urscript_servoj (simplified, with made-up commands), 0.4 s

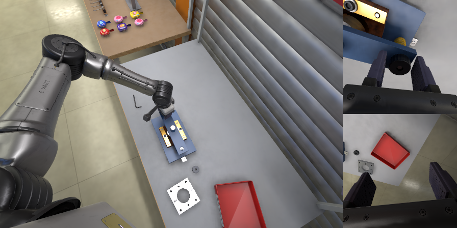R joints 99 73 -88 122 98 -97 49, 411 -358 426, 0 0 -100, 0 -100 0, 94. L joints 78 45 -114 104 72 -61 -136, 457 232 118, 0 0 -100, 38 93 0, 45. Torso joints 452. Base. Head 33 66. Camera 210 32 798, 34 22 -91, 54 -84 0
right: servoj([1.7275, 1.2709, -1.5388, 2.1259, 1.7060, -1.7012, 0.8639])
right: rq_move(0)
left: servoj([1.3552, 0.7787, -1.9910, 1.8187, 1.2501, -1.0685, -2.3706])
left: rq_move(132)
set_torso([0.452])
set_base([0.000, 0.000, 0.0000])
set_head([0.5746, 1.1509])

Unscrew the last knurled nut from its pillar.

left: servoj([1.3545, 0.7781, -1.9904, 1.8197, 1.2492, -1.0687, -2.3685])
left: rq_move(255)
set_base([0.000, 0.000, -0.0003])
set_head([0.5733, 1.1505])
